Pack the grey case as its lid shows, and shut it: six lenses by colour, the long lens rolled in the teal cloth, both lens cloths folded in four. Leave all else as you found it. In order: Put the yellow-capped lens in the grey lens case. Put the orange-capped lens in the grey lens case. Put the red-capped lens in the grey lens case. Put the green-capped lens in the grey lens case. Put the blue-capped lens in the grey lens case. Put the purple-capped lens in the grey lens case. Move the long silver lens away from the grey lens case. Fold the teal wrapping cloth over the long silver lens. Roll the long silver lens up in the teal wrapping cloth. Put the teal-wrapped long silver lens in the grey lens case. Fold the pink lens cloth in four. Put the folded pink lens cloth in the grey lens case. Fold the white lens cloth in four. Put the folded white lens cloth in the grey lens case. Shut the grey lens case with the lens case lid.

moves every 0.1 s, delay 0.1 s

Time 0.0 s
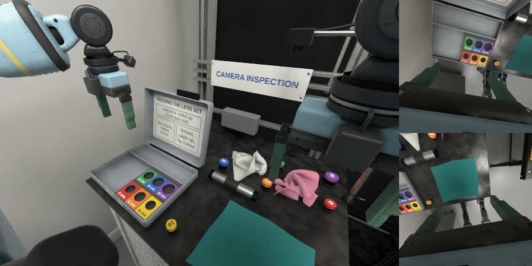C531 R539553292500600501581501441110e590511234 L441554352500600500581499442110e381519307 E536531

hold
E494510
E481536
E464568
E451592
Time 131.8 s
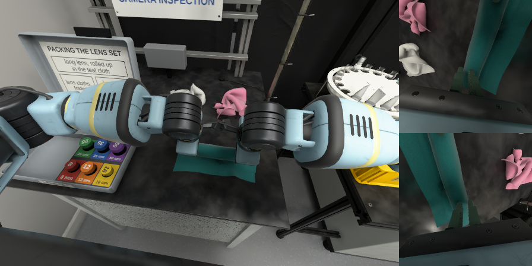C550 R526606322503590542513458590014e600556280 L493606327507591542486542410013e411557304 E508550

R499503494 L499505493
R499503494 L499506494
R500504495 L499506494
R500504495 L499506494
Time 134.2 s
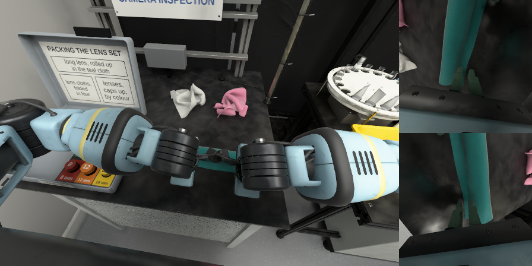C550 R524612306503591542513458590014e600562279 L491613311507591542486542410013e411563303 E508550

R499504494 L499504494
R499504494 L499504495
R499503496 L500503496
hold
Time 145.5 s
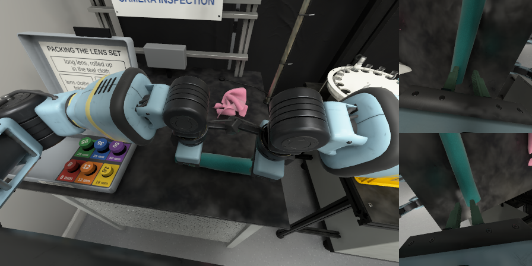C550 R534597305500598519533482593024e607557275 L495600311503599511485511402042e417559305 E508550

R523491505493514505504 L513496508487500503509
R523490505493514505500 L513496508487500503500e519490504
R523490505494514505503 L513496507487500502507e517486504
R521491506495514504500 L512498506488499502500e518490503
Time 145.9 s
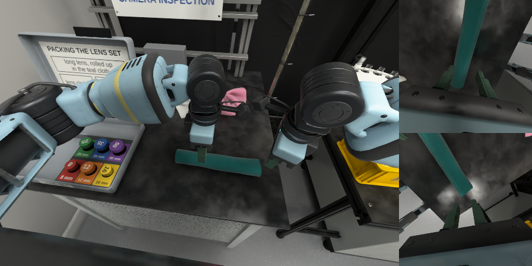C550 R544593307496599510552494585031e614556269 L501599315499600491485491402058e426555307 E508550

R519491508496515504500 L510501505489499502500
R516491510498515503500 L509502504491500501500
R514492511501516502504 L507504502493500501500
R513492512502516502500 L506505500494500501500e511500500
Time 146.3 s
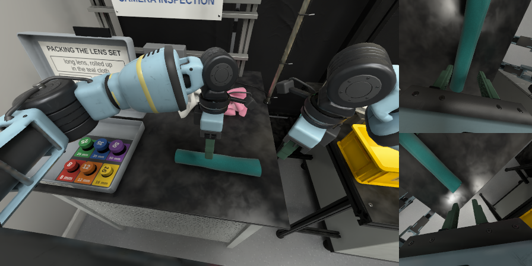C550 R552589311493599508571499571035e618554266 L505599316497597477486477404058e433555307 E508550

R512492512502516502503 L506506500494500501500e510498500
R512492513502516501500 L506507501494500501500
R512492513503516501500 L506507500494500501500
R511493511503514501500 L505506500494500501500
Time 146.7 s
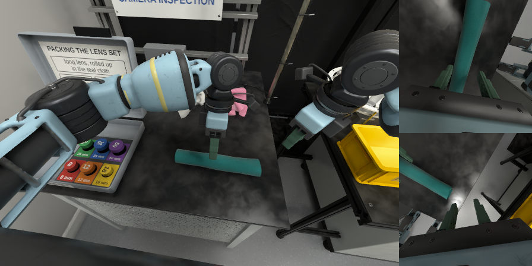C550 R557586317493599513586499552038e619553265 L508602317495595468486468406058e438556307 E508550

R510494509502512501500e503495497 L505505500495500500500
R507495507501509501500e502493499 L503504500497500500500
R504497505501506501503e501498499 L502503500
L501501500499500500500
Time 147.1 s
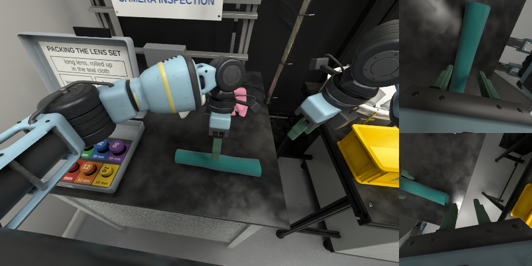C550 R560584320494599516592500539041e620551264 L509604317495593463487463408058e441557307 E508550

hold
hold
hold
L500502500
L500504499
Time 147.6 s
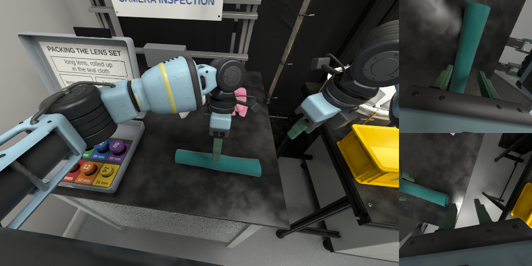C550 R560584320493598516592500538041e620552264 L509604317495593462486462408058e441557307 E508550

L499507499501501500500
L499510498501502499500
L500512497
L500512497
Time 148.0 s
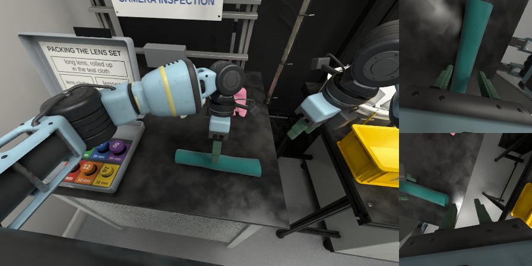C550 R560584320493598516592500539041e620552264 L509608316495593463485463408058e440560306 E508550

L499510497
L499509497
L500506497
L500504498
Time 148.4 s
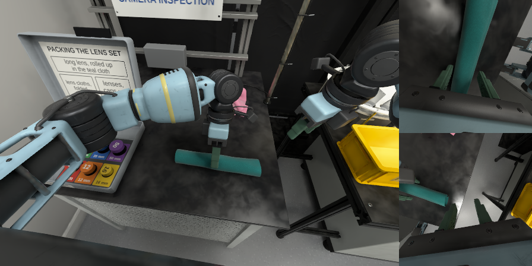C550 R560584320493598516592500539041e620552264 L509612315495593463484463408058e439562306 E508550

hold
hold
hold
L500500500500500500494
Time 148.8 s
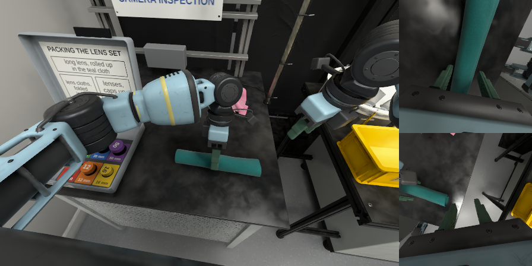C550 R560584320493598516592500539041e620552264 L509613314495593463484463408058e439562306 E508550

hold
L500500500500500500494
L500500500500500500494
L500500500500500500494
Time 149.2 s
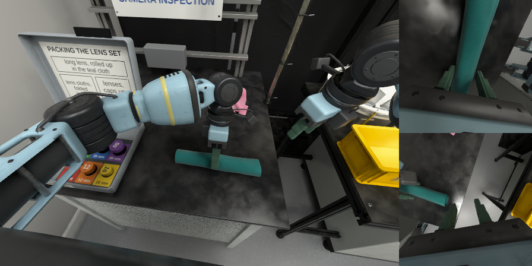C550 R560584320493598516592500539041e620552264 L509613314495593463484463408046e439562306 E508550

L500500500500500500494
L500500500500500500494
hold
hold
L500500500500500500494
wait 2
L500497501502500500500
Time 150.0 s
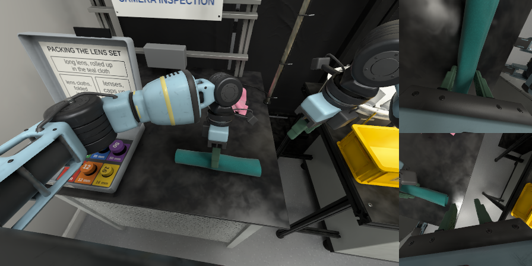C550 R560584320493598516592500539041e620552264 L509613314495593463484463408040e439562306 E508550

L500492501506500499500
L499486502510500499500
L497481503514500498494
L491477506515500498500e480481504
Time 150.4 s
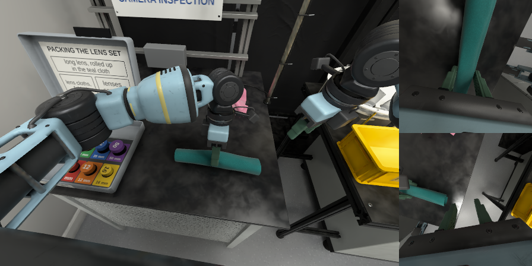C550 R560584320493598516592500539041e620552264 L508607315497597477484477404038e435558307 E508550

L483477509515499498494e474481503
L474480511513499498500e469485501
L468484513510499499500e466487499
L466486514509500499500
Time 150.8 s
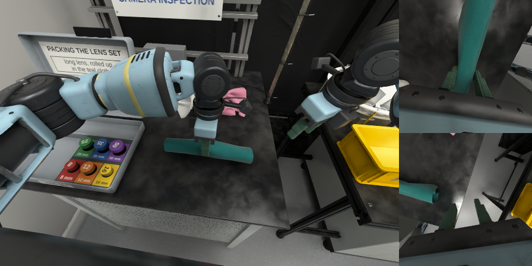C550 R560584320493598516592500539041e620552264 L498599320499600496485496401037e422551307 E508550

L466486514509500499500
L465488513509499499500
L464491513507499499500
L463494512504500500500
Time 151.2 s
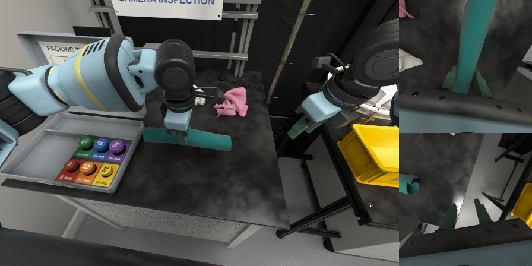C550 R560583320493598516592500539041e620552264 L483594325501600509486509401037e407548304 E508550

L462496510502500500500
L462498510
L463499510e469498485
L463499509501499500500e473497485
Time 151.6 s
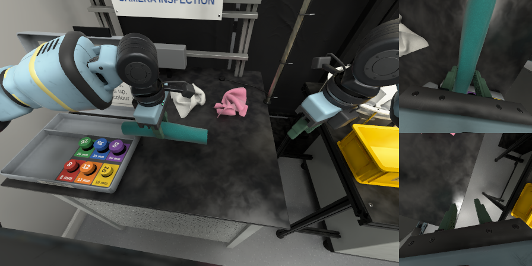C550 R560583320493598516592500539041e620552264 L466593330502599511486511402037e393548298 E508550

L463499509e473497484
L462500510e474498483
L462499510e475499482
L462499510501499500500e477498482
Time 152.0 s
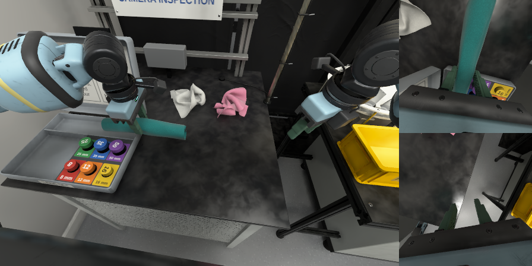C550 R560584320493598516592500539041e620552264 L450593334502599512486512402037e381548290 E508550

L463500509e478498482
L463499509
R500499500 L463498510501500500500
L462499510
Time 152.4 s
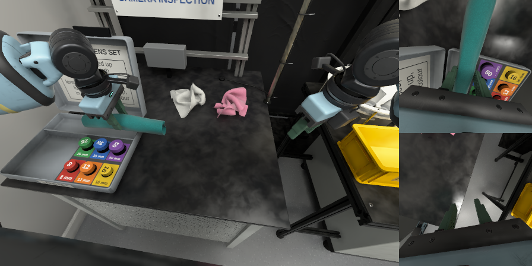C550 R560583320493598516592500539041e620552264 L434593338502599513487513402037e373547282 E508550

L462500510
L463500510
L463500510
L463501510
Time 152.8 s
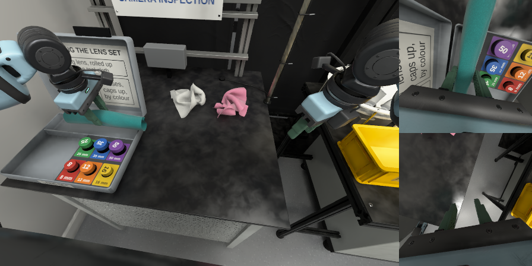C550 R560583320493598516592500539041e620552264 L417594342502599513487513402037e367547275 E508550

L464503510e491497488
L472508509
L481513508
L491514505
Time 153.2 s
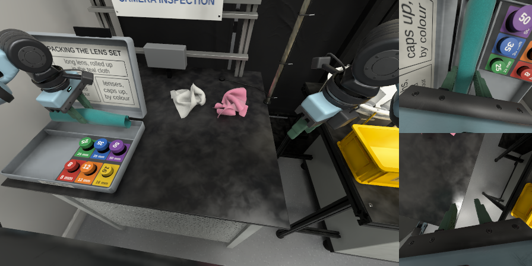C550 R560584320493598516592500539041e620552264 L405598346502599513487514402037e364547272 E508550

L497510503
L501505501
hold
hold
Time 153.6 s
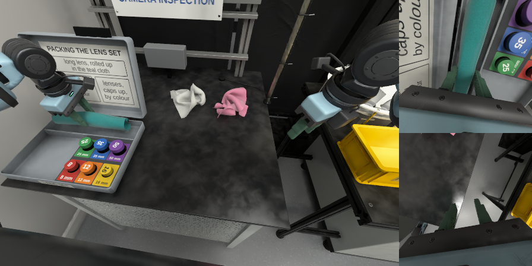C550 R560584320493598516592500539041e620552264 L404601347502599514487514402037e365548272 E508550

hold
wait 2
L500502500
L500506500
L500510501
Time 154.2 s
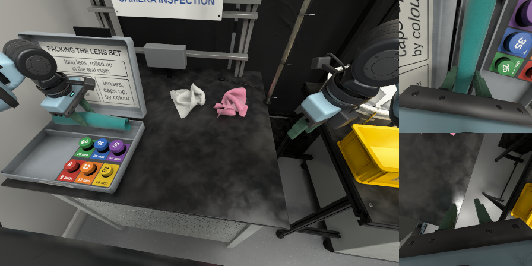C550 R560584320493598516592500539041e620552264 L404602347502599513487514402037e365549272 E508550

L500513501499500500500
L500513501
L500511501
L500506500
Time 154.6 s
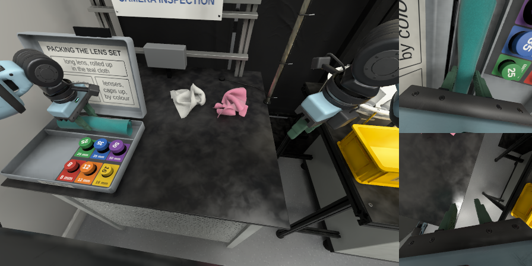C550 R560584320493598516592500539041e620552264 L404608347502599512487513402037e365551273 E508550

hold
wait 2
L500500500
L500502500
L500504500499500500500
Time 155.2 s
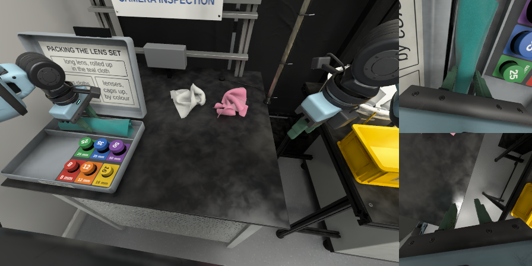C550 R560584320493598516592500539041e620552264 L404608347502599513487513402037e365551273 E508550

L500504500
L500505500499500500500
L500499500500500500500
hold
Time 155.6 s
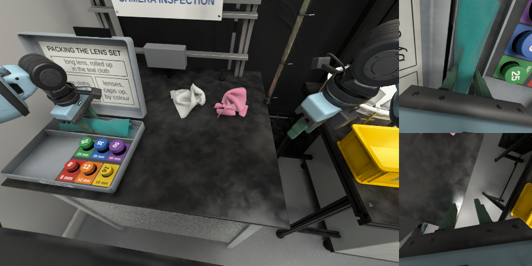C550 R560584320493598516592500539041e620552264 L404610348502599512487512402037e366551273 E508550

hold
hold
hold
hold
L500498499499500500500
